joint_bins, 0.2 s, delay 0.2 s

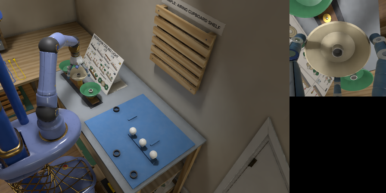R joints -50 26 -3 97 1 58 -83, 377 350 149, 0 0 -100, -64 77 0, 142, tips 0 -81 147, 70 40 147, -70 39 147. Torso joints 516. Base. Camera -50 -908 1200, 46 54 -70, 81 -58 8

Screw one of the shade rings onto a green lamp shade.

129 124 128 124 128 136 128 255 128 128 128 128 128 128 128 128 128 128 128 128 128
